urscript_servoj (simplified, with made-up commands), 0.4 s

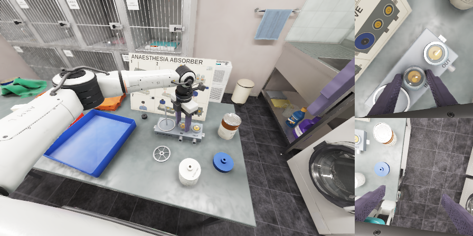R joints -18 137 34 98 -45 91 -150, 404 -308 335, 0 0 -100, 0 -100 0, 128. L joints 87 16 -94 71 -91 84 -167, 540 73 53, 0 0 -100, -67 -74 0, 57. Torso joints 393. Base. Camera 149 17 505, 69 15 -71, 21 -98 0
right: servoj([-0.3091, 2.3896, 0.5908, 1.7102, -0.7894, 1.5827, -2.6208])
right: rq_move(0)
left: servoj([1.5214, 0.2802, -1.6443, 1.2424, -1.5873, 1.4675, -2.9075])
left: rq_move(142)
set_torso([0.393])
set_base([0.000, 0.000, 0.0000])

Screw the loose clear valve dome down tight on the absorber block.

right: servoj([-0.3097, 2.3880, 0.5896, 1.7142, -0.7913, 1.5791, -2.6193])
left: servoj([1.5282, 0.2767, -1.6594, 1.2404, -1.5779, 1.4580, -2.7057])
set_torso([0.394])
set_base([0.000, 0.000, 0.0001])
